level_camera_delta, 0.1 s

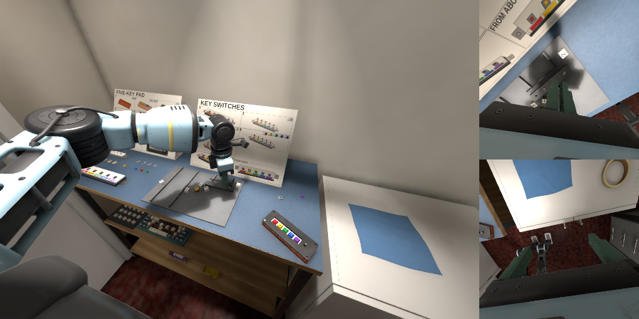R 454 269 80, 0 100 0, 95 0 -32, 110. L -56 415 427, 0 100 0, 29 0 -96, 5. Base. Camera 470, 0 60 80, 100 0 0

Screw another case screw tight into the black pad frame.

R500500500 L532492474500468501496 B500500500
